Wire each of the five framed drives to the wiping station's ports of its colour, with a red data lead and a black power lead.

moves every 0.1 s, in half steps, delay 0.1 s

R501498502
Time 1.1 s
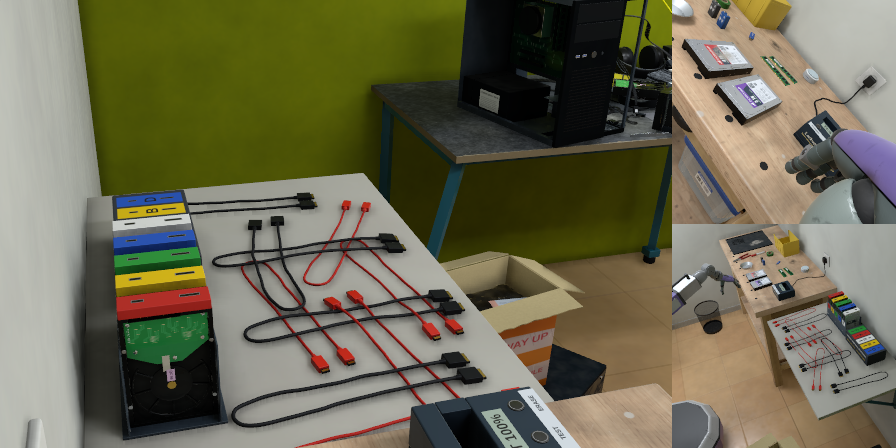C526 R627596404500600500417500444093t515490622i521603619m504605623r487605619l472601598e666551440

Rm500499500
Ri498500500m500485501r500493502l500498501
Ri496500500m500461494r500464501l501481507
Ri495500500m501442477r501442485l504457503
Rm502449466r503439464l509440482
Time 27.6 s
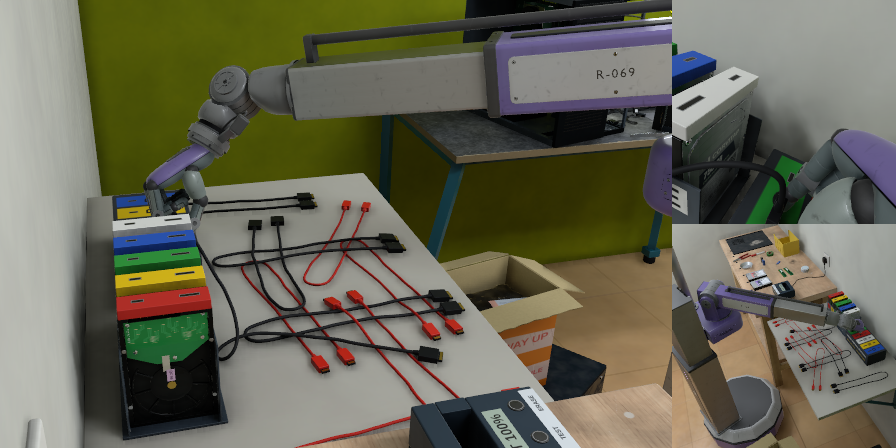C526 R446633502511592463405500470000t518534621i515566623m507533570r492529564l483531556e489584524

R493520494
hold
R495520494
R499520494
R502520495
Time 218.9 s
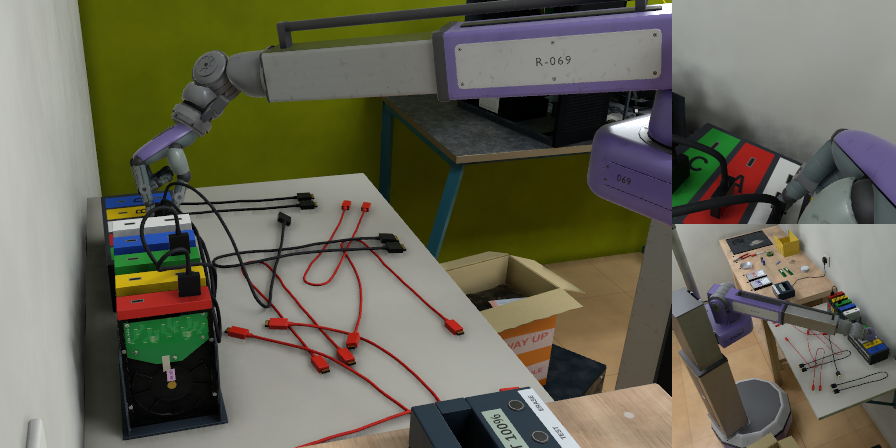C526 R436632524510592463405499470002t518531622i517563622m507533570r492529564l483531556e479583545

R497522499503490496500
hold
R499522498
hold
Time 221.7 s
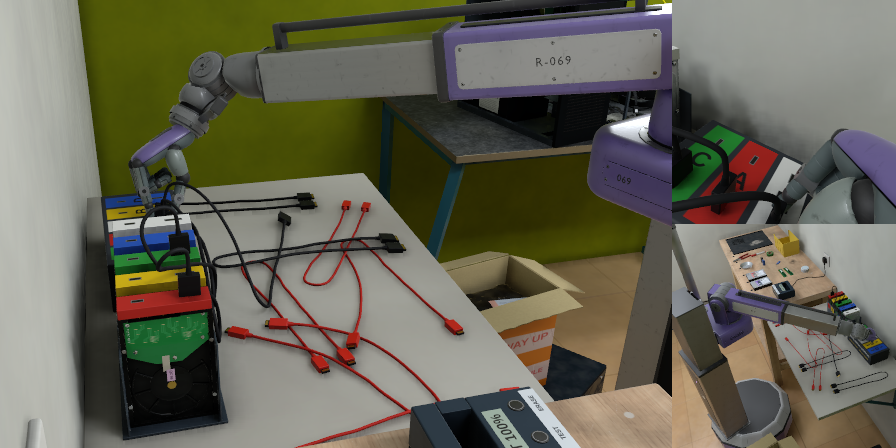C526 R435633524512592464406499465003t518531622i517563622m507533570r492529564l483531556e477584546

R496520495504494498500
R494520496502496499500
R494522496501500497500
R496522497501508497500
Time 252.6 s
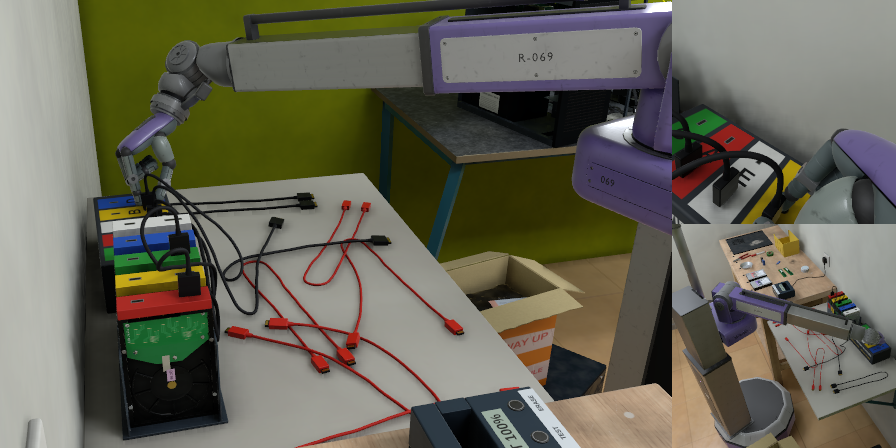C526 R429632535518592466413500452000t525537620i515567623m507533570r492529564l483531556e465583558

hold
R503518501
R501518502502494499500
R500518500502488499500
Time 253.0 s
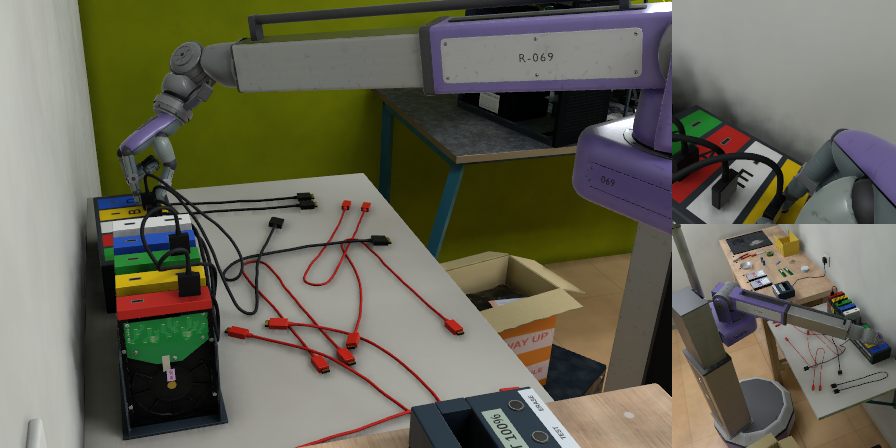C526 R429632535517592466410500456000t524537620i515568623m507533570r492529564l483531556e467583557

R499518498502488499500
R501518497502492499500
R502518499502498499500
R503518501502504499500
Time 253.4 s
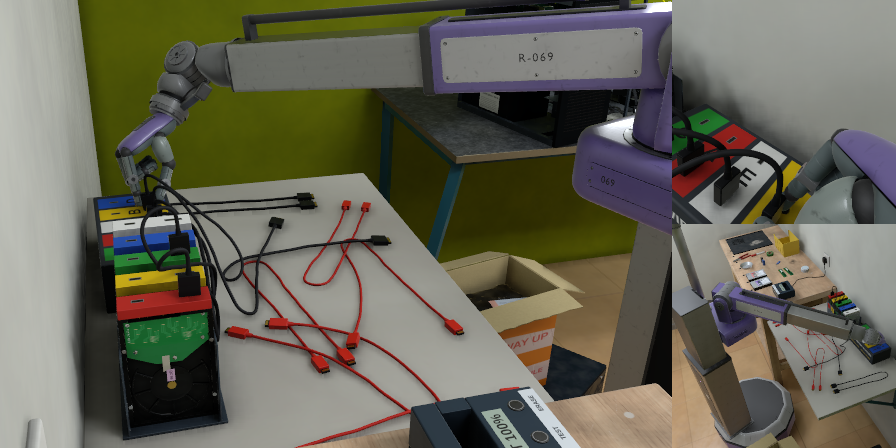C526 R429632535519592467414499449000t525537620i515567623m507533570r492529564l483531556e464583558

R503518501502506499500
hold
hold
hold
R504518500
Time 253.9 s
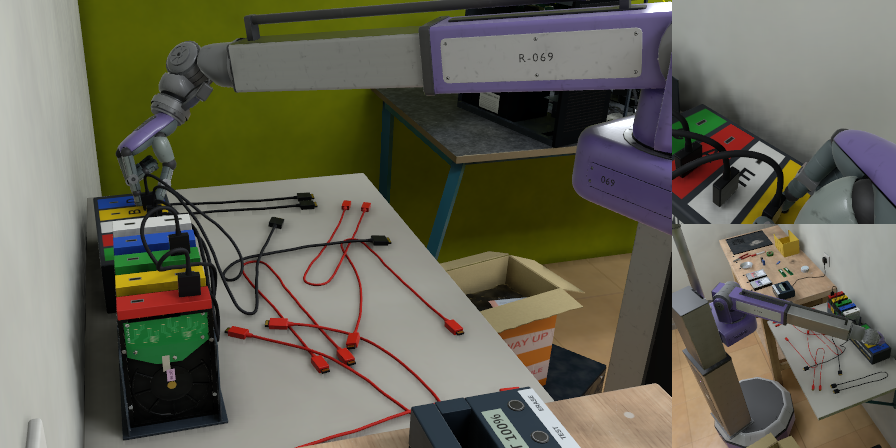C526 R429632535518592466412499452000t525537620i515568623m507533570r492529564l483531556e465583558

R504518500502498499500
R505518502502494499500
R505518502502492499500
R505518502504492498500
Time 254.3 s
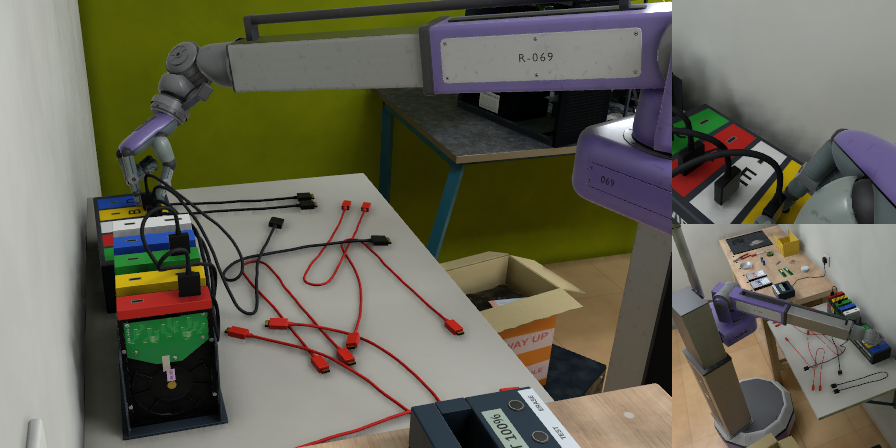C526 R430632535519592467414499450000t525538619i515568623m507533570r492529564l483531556e465583558

hold
hold
R507518501502506499500
R507520501502512499500
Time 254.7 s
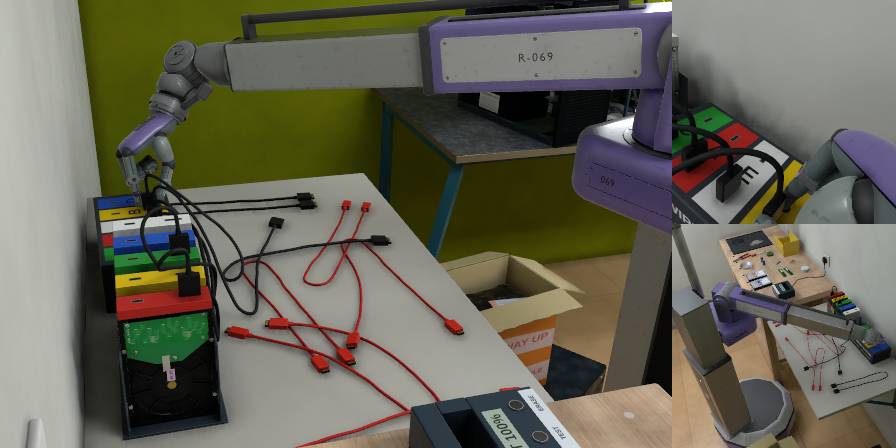C526 R430632535519593468415499448000t525539619i515569623m507533570r492529564l483531556e464583559

R507520501501514497500
R507520501501512497500
hold
hold
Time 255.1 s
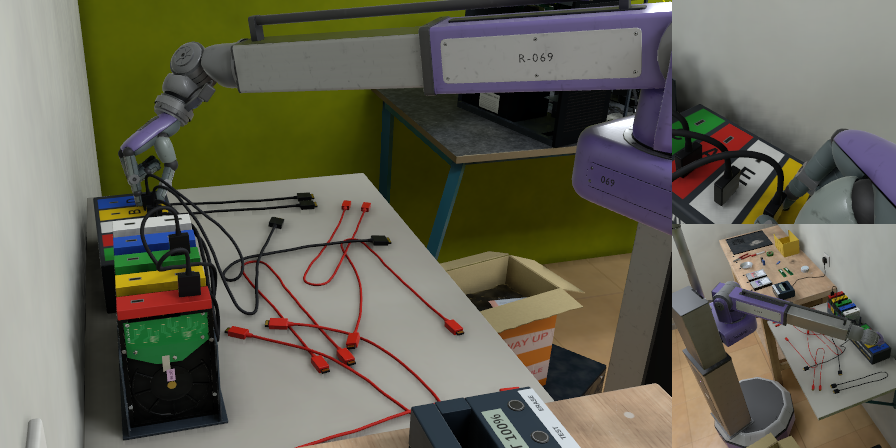C526 R430632535516592465411499455000t524539619i515570623m507533570r492529564l483531556e467583558

R503520501504494498500
R503520501504488498500
R503520501504486498500
R503520501503490496500
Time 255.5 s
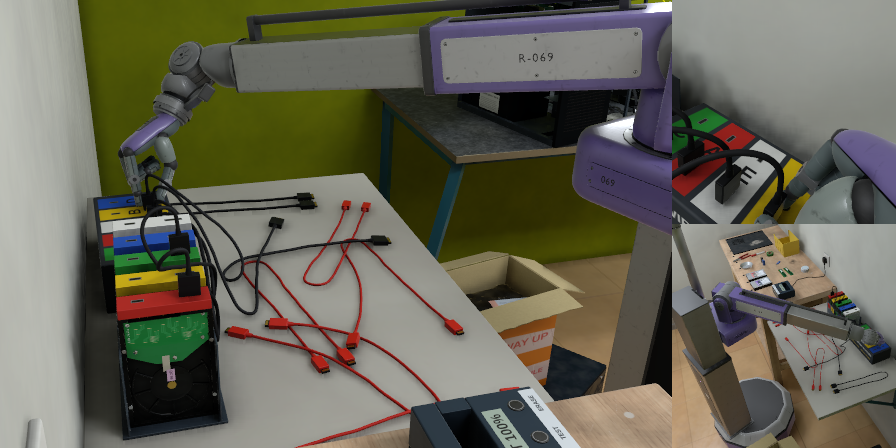C526 R430632535517592466412499452000t524539619i515570623m507533570r492529564l483531556e466583558

hold
R504520500502504499500
hold
hold
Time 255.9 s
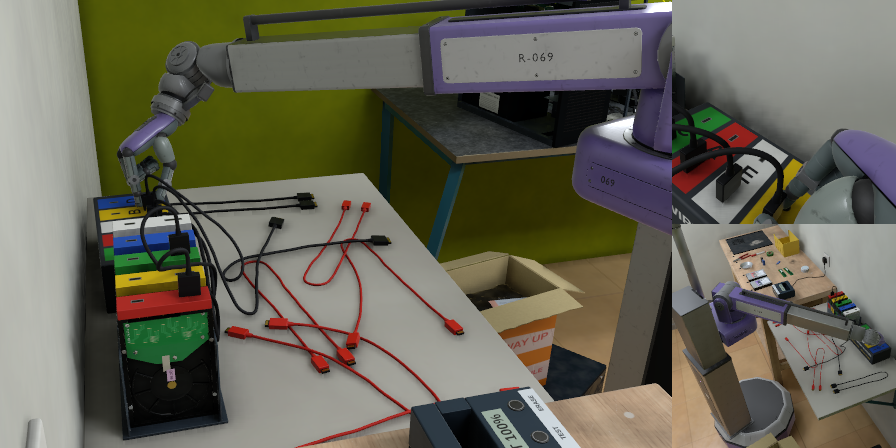C526 R430632535519592467414499449000t525539619i515570623m507533570r492529564l483531556e465583558

hold
R503520501503498496500t497533480i509452479
R504520503503494496500
R504520503504492498500
R505520502502492499500
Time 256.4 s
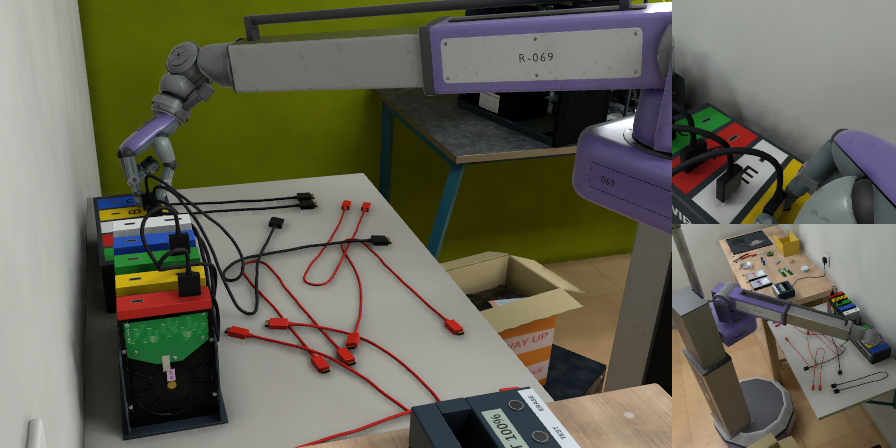C526 R430632535519592467414499450000t525539619i515570623m507533570r492529564l483531556e465583558

R505520502
hold
R505520502503504496500
R505520502503510496500
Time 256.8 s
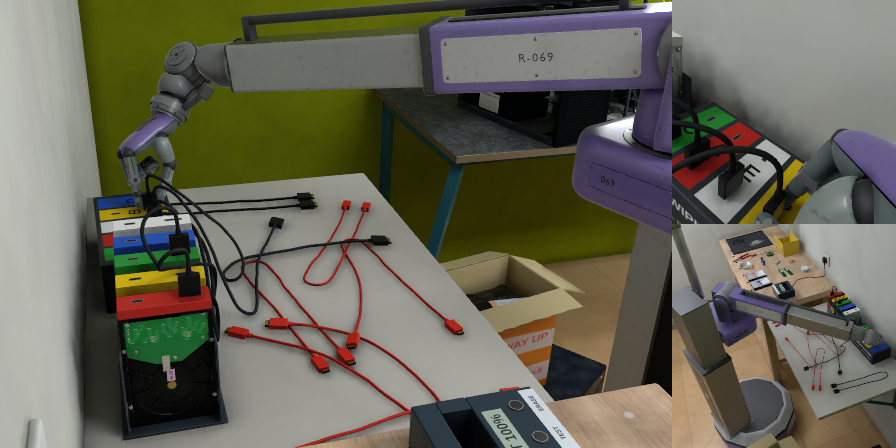C526 R430632535519592467416499446000t525540619i515570623m507533570r492529564l483531556e464584559

R507520501504514498500
R507520501504514498500
R507520501504510498500
R505520502
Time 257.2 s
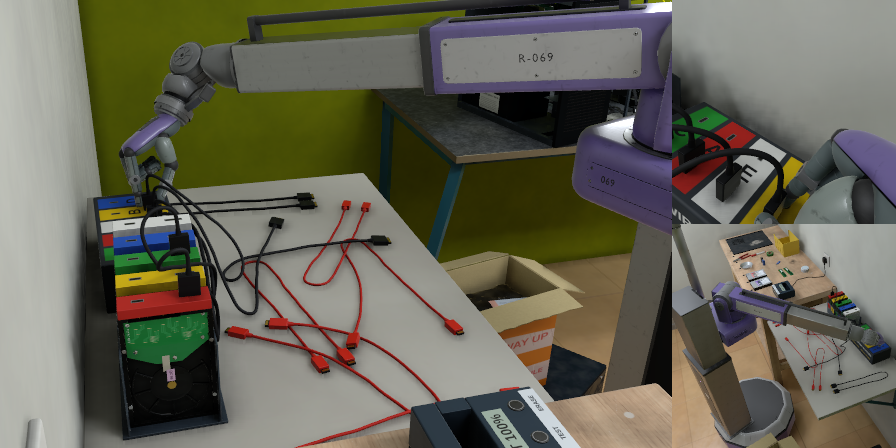C526 R430632535517593466412499453000t525540619i515571623m507533570r492529564l483531556e467584558

R503520501502496499500
R503520501501488497500
R501520502501484497500
R501520502503486496500
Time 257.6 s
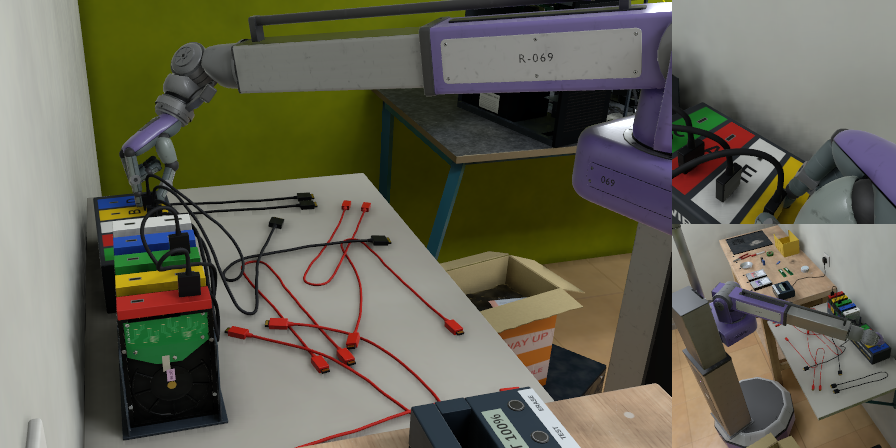C526 R430632535517593466412499453000t524540619i515571623m507533570r492529564l483531556e466584558

R503522501504490498500
R504520500504496498500
R504520500504504498500
R504520500504510498500
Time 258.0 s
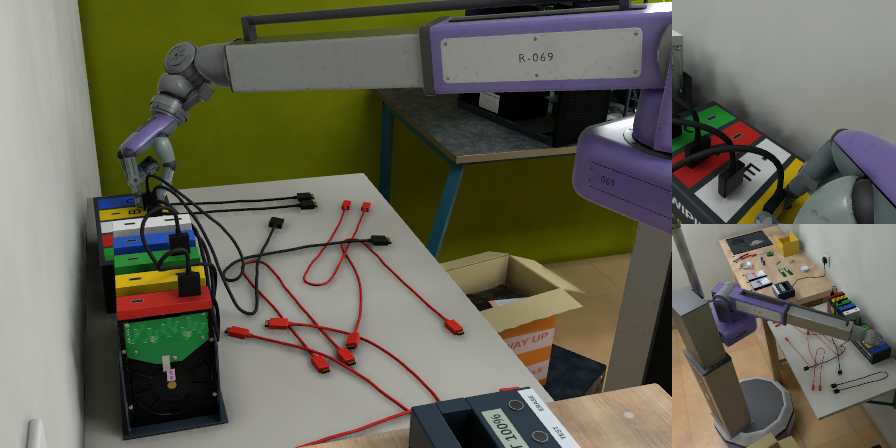C526 R430632535520592467416499446000t525541619i515571623m507533570r492529564l483531556e464584559

hold
R504520500501504497500
hold
hold
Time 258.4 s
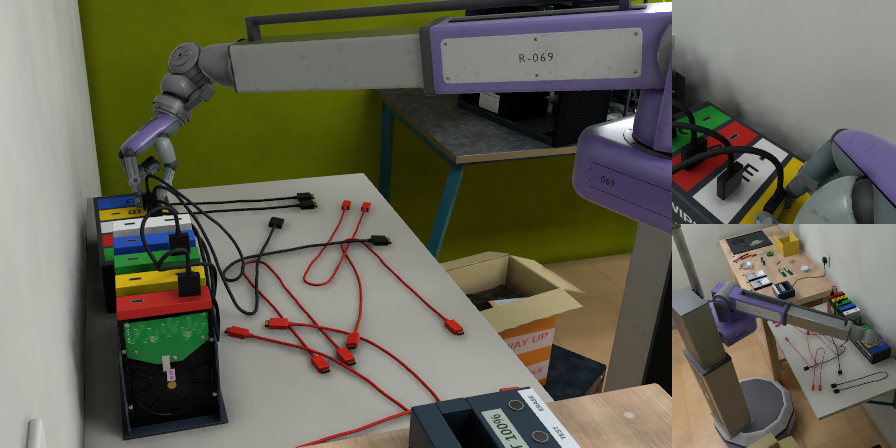C526 R430632535518592467413499450000t525541619i515571623m507533570r492529564l483531556e466584559

R504522503504498498500t497532480i510450478
R504522503504494498500t497532479i510450477
R504522503504492498500
R504520503502492499500
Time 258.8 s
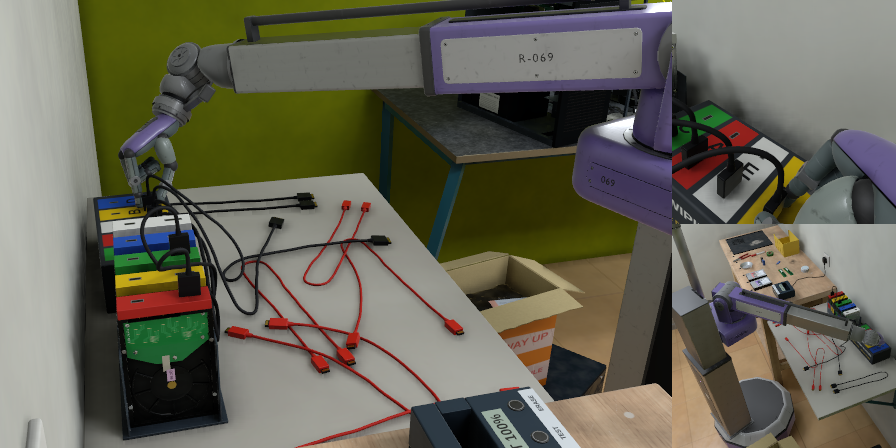C526 R430633536519593467414499448000t525540619i515571623m507533570r492529564l483531556e465584559

hold
hold
R505518502503504496500
R507518501503510496500
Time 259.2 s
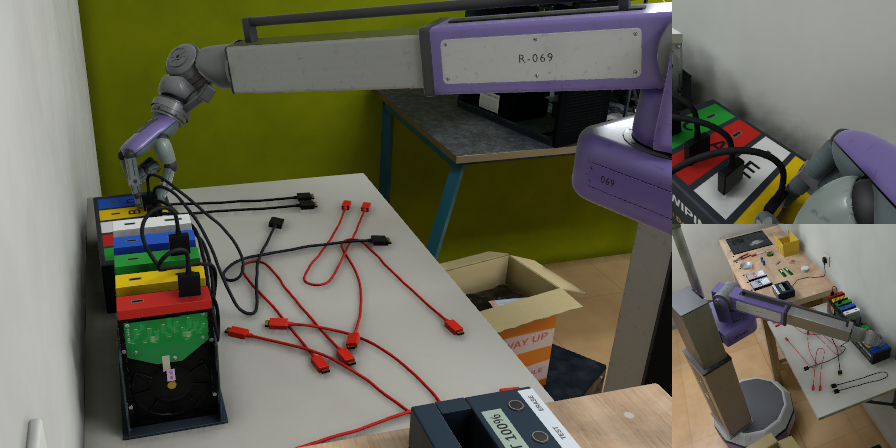C526 R430633536519592467416498446000t525541619i514571623m507533570r492529564l483531556e464584560

R507518501503514496500
R506518499504514498500
R504518500504510498500
hold
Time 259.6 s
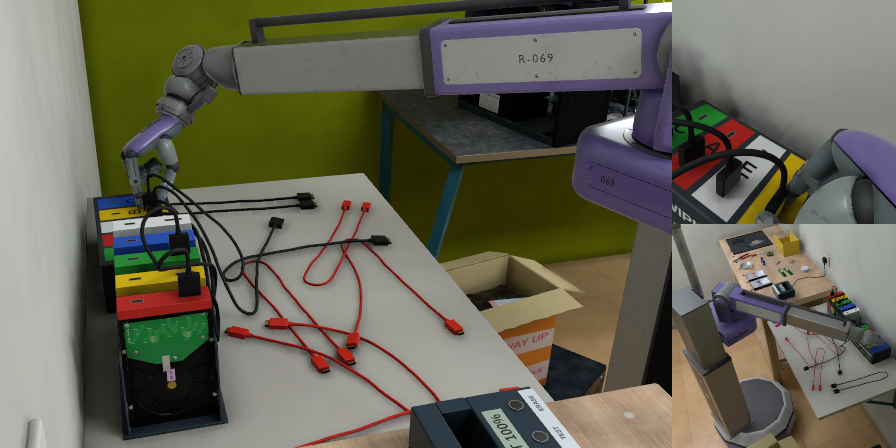C526 R431633536516592466411499454000t524541618i514572623m507533570r492529564l483531556e467584559

R503520501503496496500
R500520500503490496500
R500520500503486496500
R500520500504486498500
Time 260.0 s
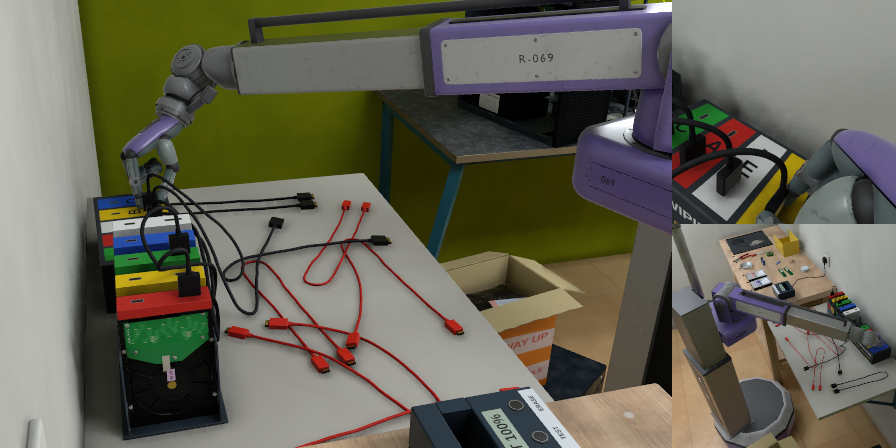C526 R431633536518592466413499451000t525542618i514572623m507533570r492529564l483531556e467585559

R502520499504490498500
hold
R504520498503504496500
R504520498503508496500
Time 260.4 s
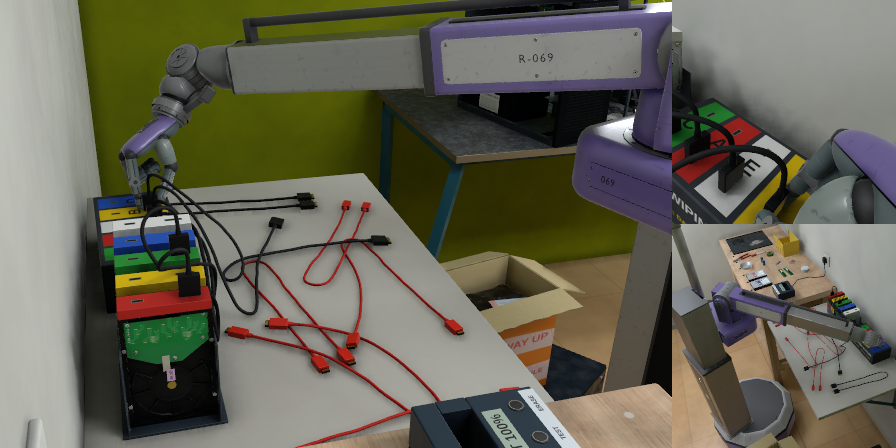C526 R430633536519593467416499446000t526542618i514572623m507533570r492529564l483531556e464585560

R504520500503508496500
hold
hold
R501512497t498524486i507459486
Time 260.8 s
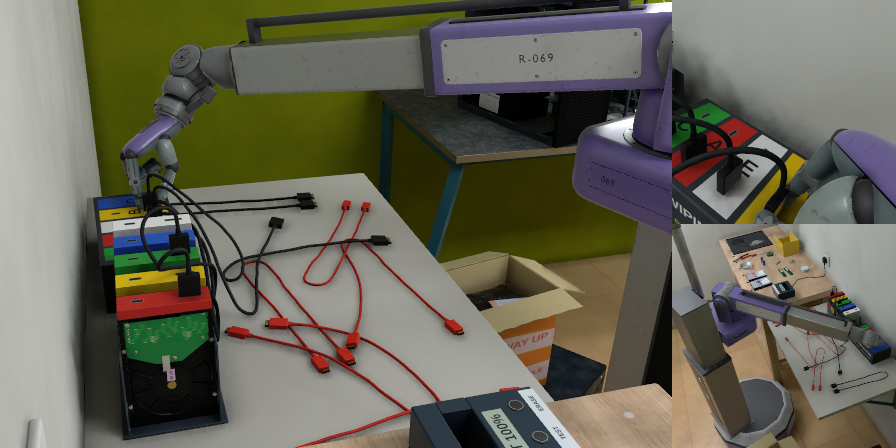C526 R431633536518592466413499450000t526542618i514572623m507533570r492529564l483531556e466585559

R498508496t498509496i502486498
R496504495t500500499i500501500r500500501
R496502495t500501500r500500499
R496500495t500501500i500502500r500500499
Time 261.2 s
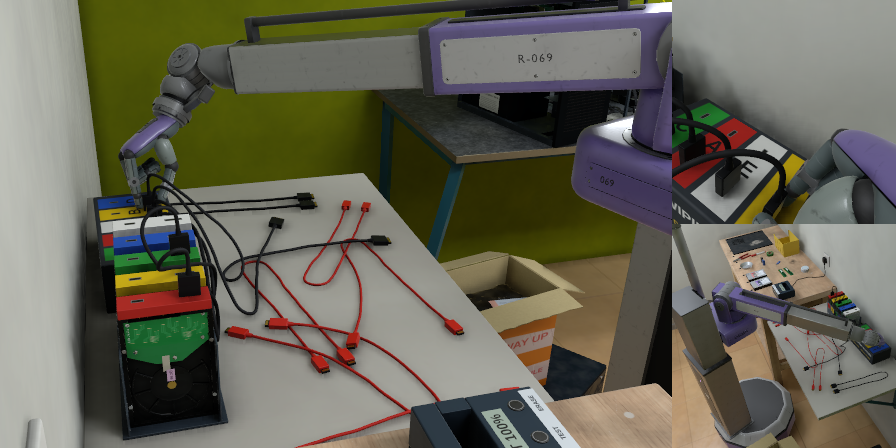C526 R430633536519593467413500450000t526538619i515572623m507533570r492529564l483531556e465584559

R496496495t499501500i500502500r500500499
Rt499500499i500504500
R498498496t496493500i500506500m500500504r500500503l500499503
R498500496t491486501i500504500m500501507r499501506l500500505
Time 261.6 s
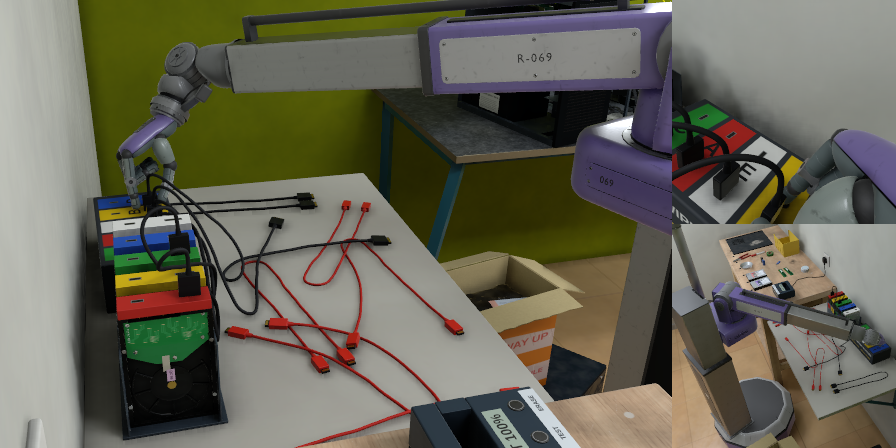C526 R429633535519593467413501450005t526535620i515576623m507533570r493529564l483531556e465583558

R499498498t488484502i500501500m500502512l500501510
R500494500t492490502i500498500m500502507r499502509l500501509
R501486502t497497501i500497500m499502506l500501504
R499476503i500497500m499502504r500500505l500501502
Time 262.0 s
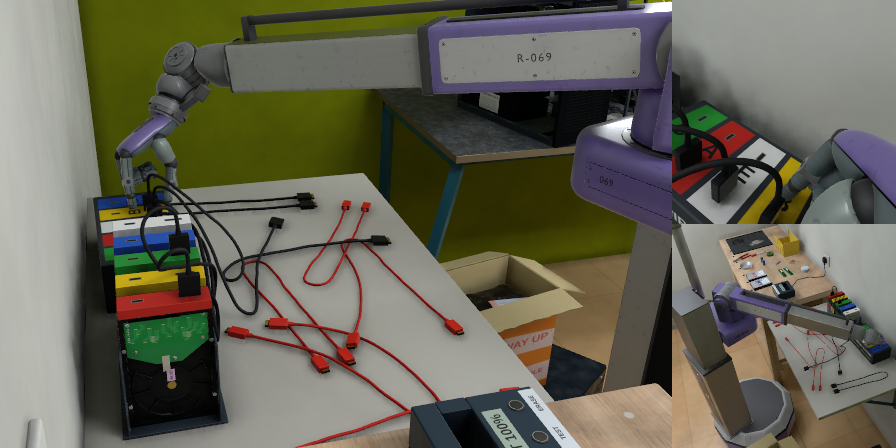C526 R429632535519593468413501450021t515520622i515577623m507534580r492530574l482531566e464583558

R498466505i500497500r500501503l500501502
R496450511m500501503l500501505
R493440514m500501502
R495454509m500501502
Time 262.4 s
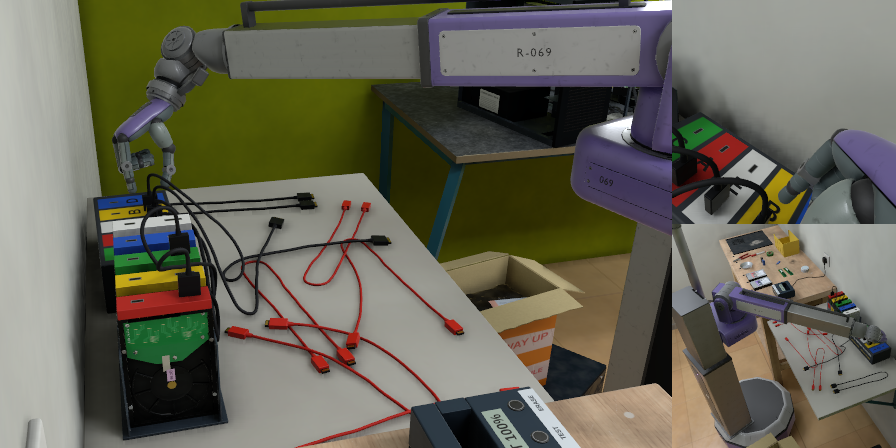C526 R428625537519593468413501450020t515521622i515574623m506536584r492531578l482532569e464578559

Rm500500502
R502496499
Rm500500501
hold
R503502496501506497500t500503500i500494500
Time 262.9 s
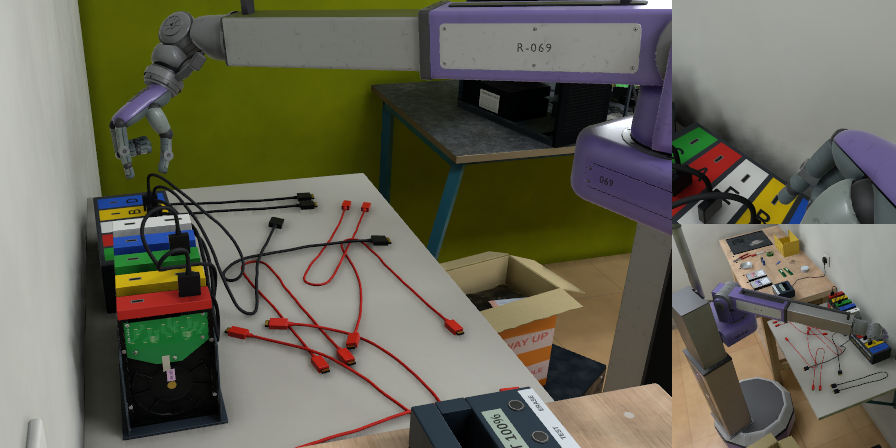C526 R427621538519593468413501450020t515521622i515574623m506536587r492532578l482532570e463573560

R504508489505516491500t500507500i500492500
R504512485508526485500t500510500i501492499
R505512482509530482500t500510500i501494499
R506512484508524485500t500504500
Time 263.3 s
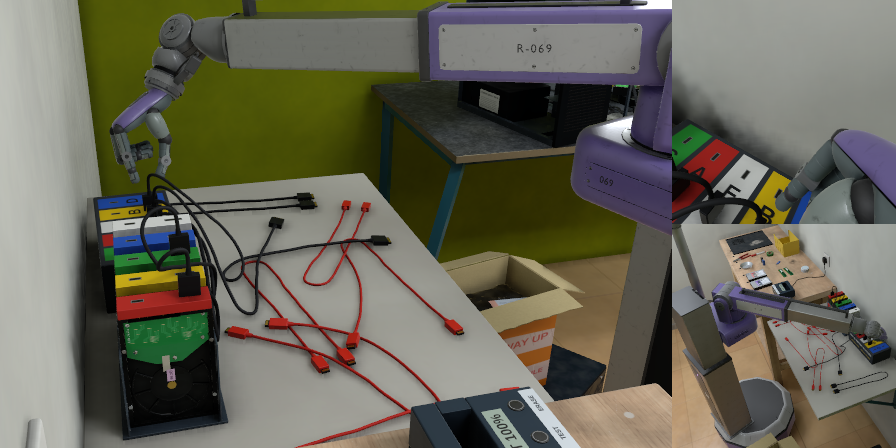C526 R428622536521592468409507459010t515527622i515567623m506536587r492532578l482532570e464573557

R508512485t500503500i500501500
R506510490t500502500
R506504493
hold
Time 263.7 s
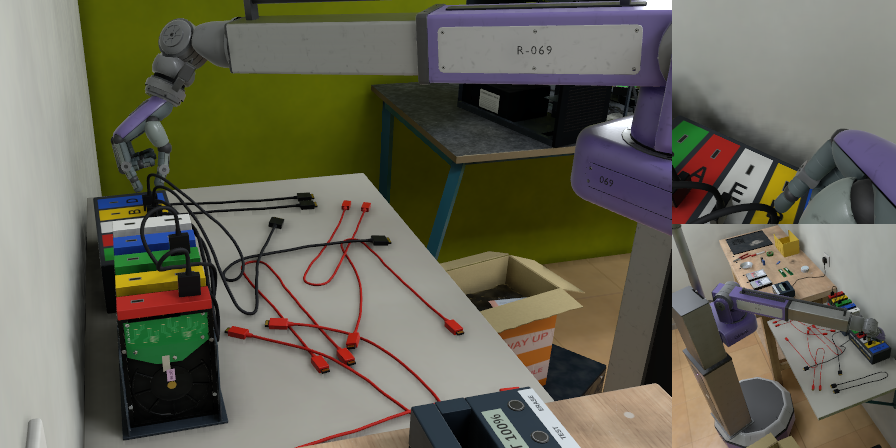C526 R429625534524592469406514469004t515532622i516565622m506536587r492532578l482532570e465574552

Ri500503501
Rt501511496i501494499m500499498r500499498l500500499
Rt500501500i500503500m500499500r499500500l500500501
Ri499500500m500500501
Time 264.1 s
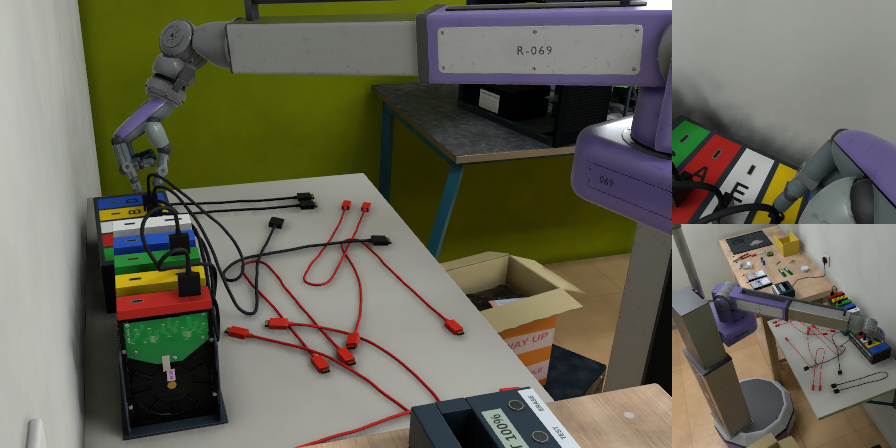C526 R429625534524592469406514469000t516538620i516564622m506536586r492531578l482532570e465574551

Rt499499502i499499500m500501501
R502500499i500493499
Rt501507498i501494499m500500499r500499499l501500500
Rt503520491i503482495m500498496r501499496l501500497
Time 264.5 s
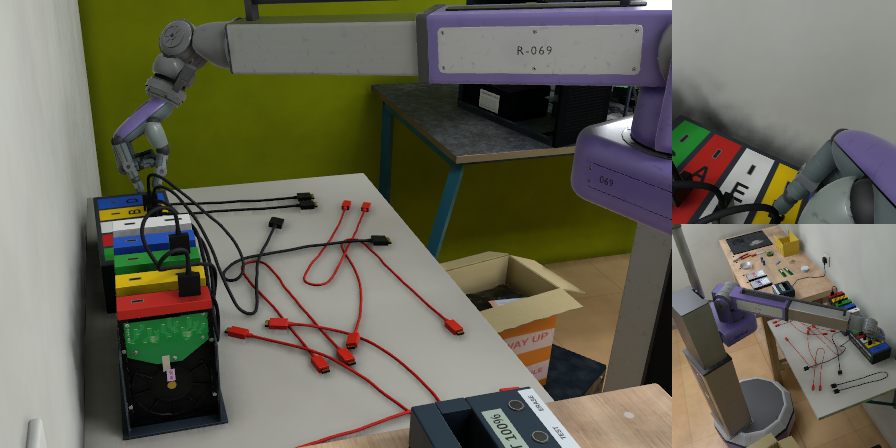C526 R429625534524592469406514469000t515537622i516563622m506536587r491532579l482532571e465574551

Rt500499500i499505501m500499500r500500499l501501500
Ri499507501m500500501
Rt501516494i502489497m500500499r500500499l501500500
Rt504533483i506468487m500498496r500499496l501499496
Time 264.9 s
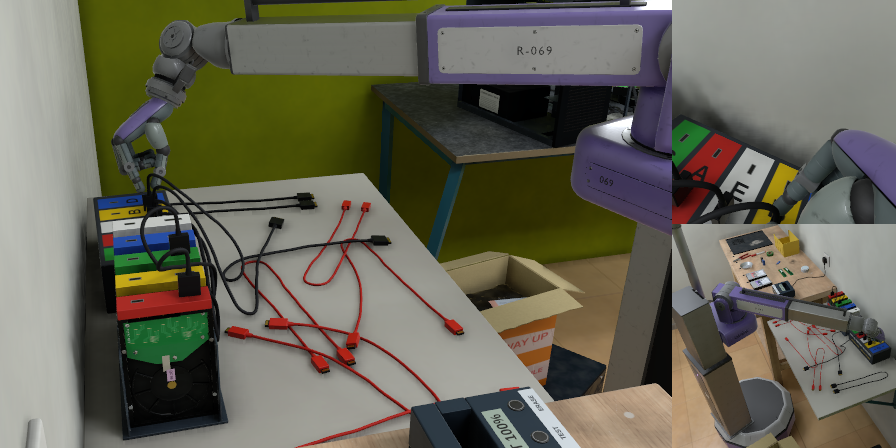C526 R429626534524592469406514469000t516539621i516563622m506536586r491532578l482532570e466574551

Rt507542470i509457475
R500498500t506540474i508464479m500498496r500499496l502499496
Rt505534481i506472486m501498496r500499496l502500496
R502502499t503527487i504479491m501498496r500499496l501500496
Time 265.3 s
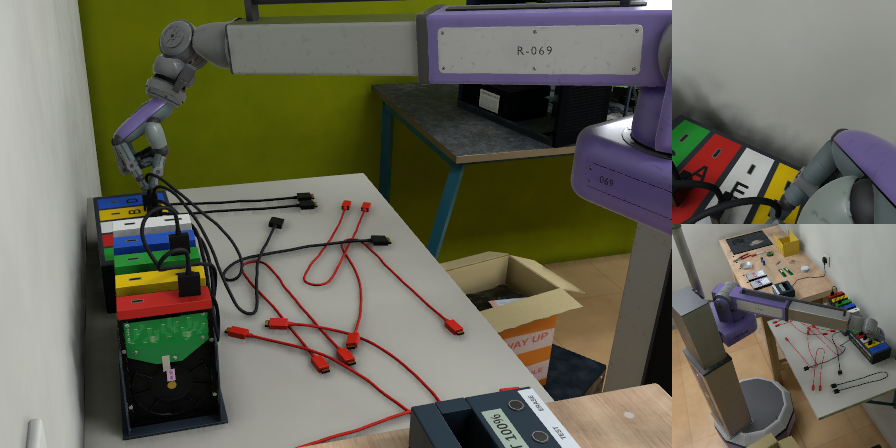C526 R429626534524592469406514469000t516543621i517555621m506536584r491531574l483531565e465574551

R501508497t502519493i502487496m501498496r500499496l501499496
R498514496t501514496i501492498r500499496l500499496
R498518496t501511497i501495499m500498496r500499496l501500496
R498520496t500510497i500497499r500499496l500501498
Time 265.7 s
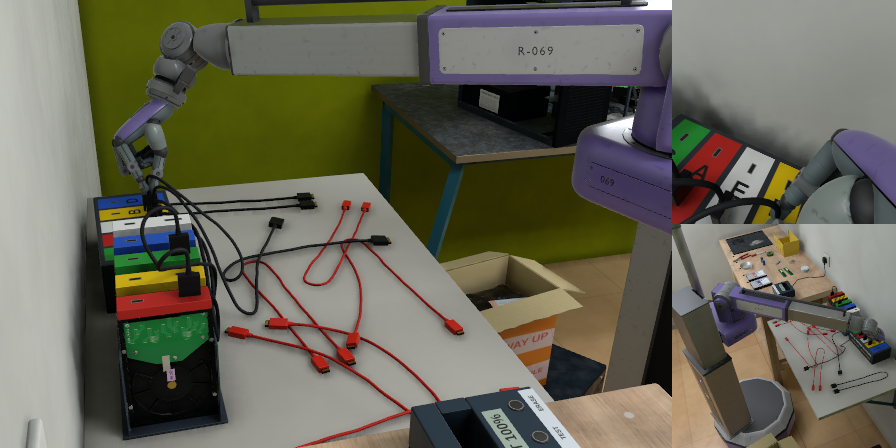C526 R429626534524592469406514469000t515543622i517556621m506536583r492529569l483530559e465575551

R496522495t500508498i500498500r500500497l500501501
R494522496t500508498i500499500m500499496r500501499l500500504
R494522496t500508498i500501500m500498497r500501502l500500505
R496522495m500498499r500501503l500500506
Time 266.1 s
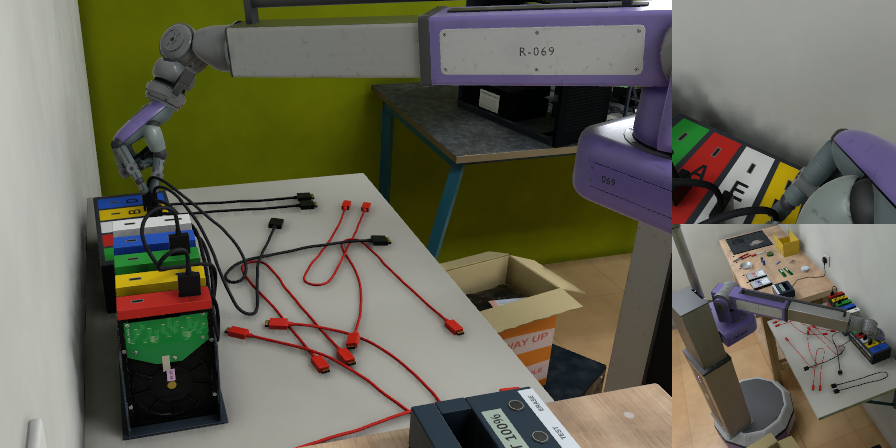C526 R429627533524592469406514469000t515541623i517555621m506535580r492529567l483531559e465575551

R498524496t500508498m500499501r500501503l500501505
R503524496i499502500m500500502r500501503l500501505
R505526497m500500502r500500502
Rt499507498m500500503r500500502l500500503
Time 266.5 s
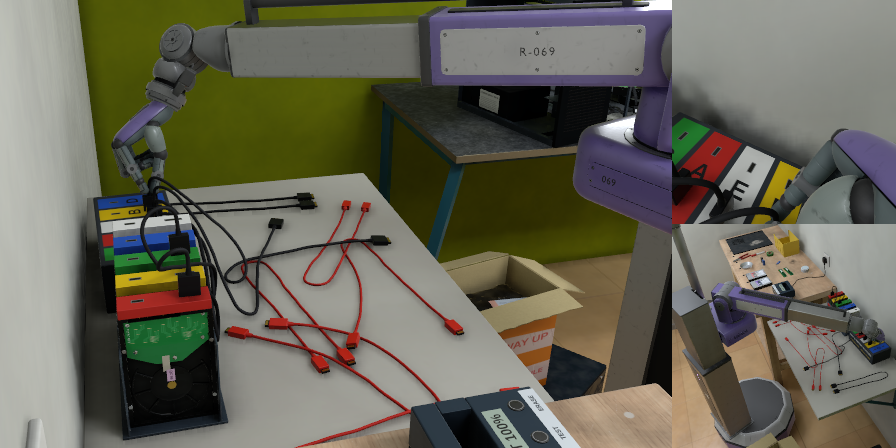C526 R429627533524592469406514469000t516541623i517555621m506535581r492530573l482531565e465576551

R499526498l500500503
R496526495r499500501
R496528495m500500502
hold
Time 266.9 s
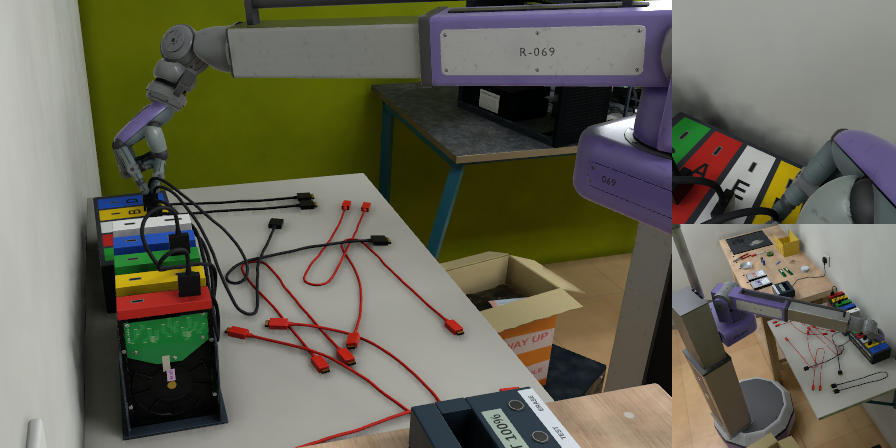C526 R429627533524592469406514469000t516540623i517555621m506535582r491530575l482531568e465576551

R498528496m500500502
Rl501501501
hold
Rm500500502r500501500
Ri500503501
R499524498t499506499
R499516498t499500499i499506501m500500502r500500501l500500501
R501508497t498492499i498508501m500501502l500501502
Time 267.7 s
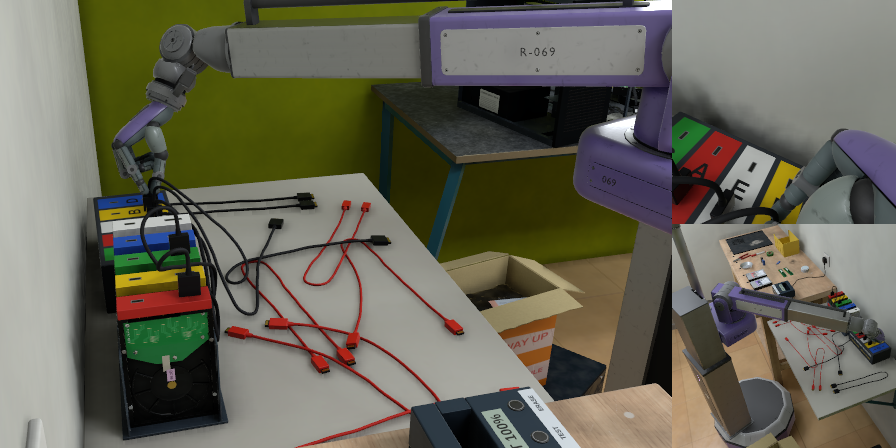C526 R429627533524592469406514469000t517540623i517557621m506535584r491531576l482532568e465576551

R500502496t498488499i498509501m500501502r500500501
R501498497t498488499i498511501r500500501
R502492499t499493500i499507501
R503486501i500502500
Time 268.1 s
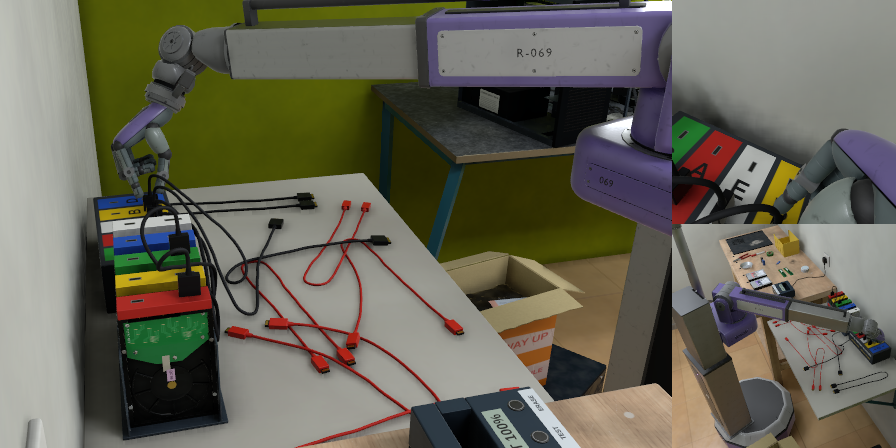C526 R429627533524592469406514469006t515530622i515566623m506536586r491531578l482532570e465576551

R499480503
R496472506t500501500i500499500
R494462510
R492462511
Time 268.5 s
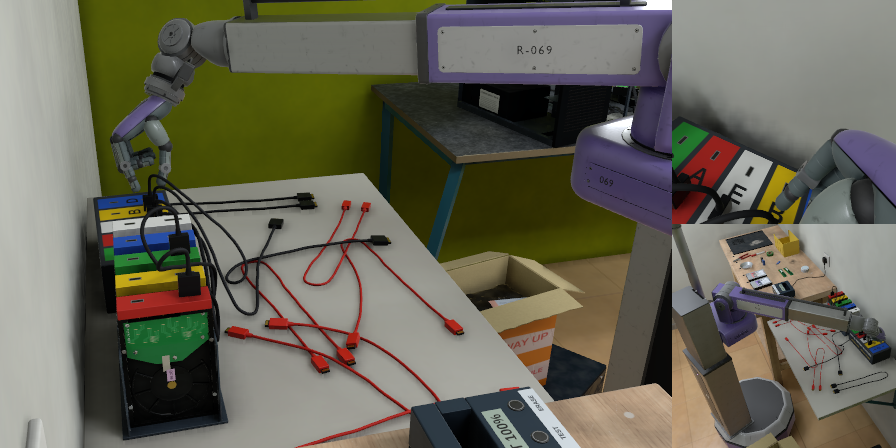C526 R429625534524592469406514469010t515527622i515567623m506536587r491531578l482533570e465573552

R494476507
R499490503
hold
hold
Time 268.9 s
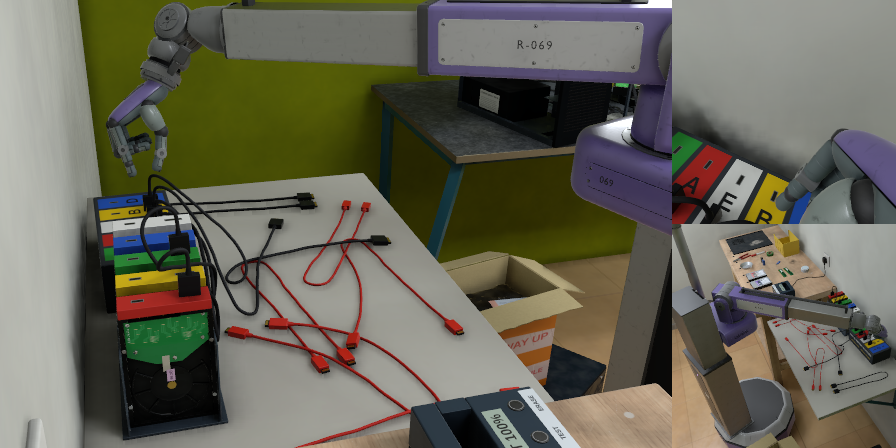C526 R427619536524592469406514469009t515528622i515567623m506536586r491531578l482533570e464568553

R515474504507502501500t500498500i500502500
R533452509517504503500
R559452518538510506500
R579474522555514509500
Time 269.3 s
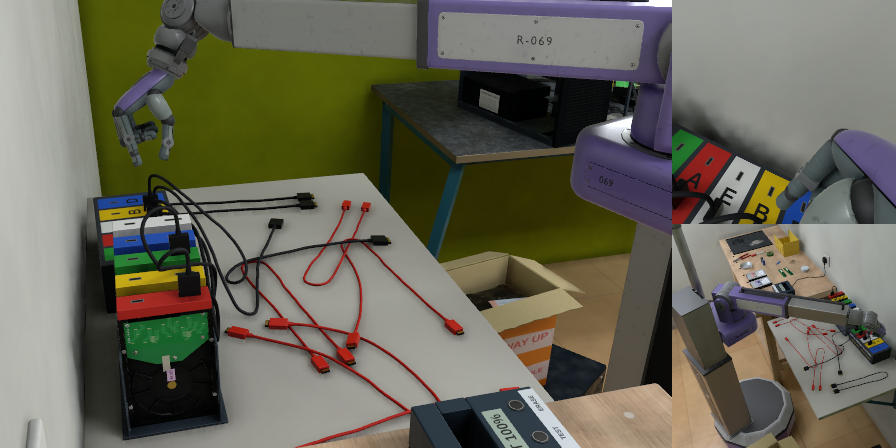C526 R431614537523594476405515472011t515527622i515569623m506536587r491531578l482533570e467564552

R590500526565514511500
R592518527568514512500
R594534531570516512500
R596546530570516513500
